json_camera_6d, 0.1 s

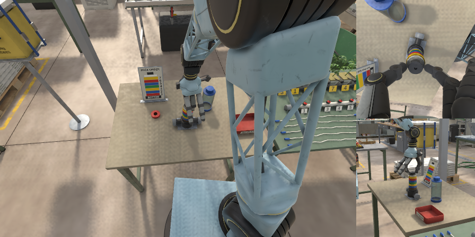R 54 -82 832, 0 58 82, 28 78 -56, 43, tips 0 -34 176, 30 124 157, 0 32 178, -30 125 157. Camera 827, 0 -58 -82
{"arm": {"position": [0.054, -0.082, 0.832], "rotation": [0.959, -0.234, 0.161, 0.284, 0.781, -0.556], "gripper": 0.043, "thumb": [0.000, -0.034, 0.176], "index": [0.030, 0.124, 0.157], "middle": [0.000, 0.032, 0.178], "ring": [-0.030, 0.125, 0.157]}}

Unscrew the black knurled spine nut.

{"arm": {"position": [0.054, -0.082, 0.832], "rotation": [0.963, -0.222, 0.152, 0.269, 0.785, -0.559], "gripper": 0.043, "thumb": [0.000, -0.034, 0.176], "index": [0.030, 0.124, 0.158], "middle": [0.000, 0.032, 0.178], "ring": [-0.030, 0.125, 0.157]}}
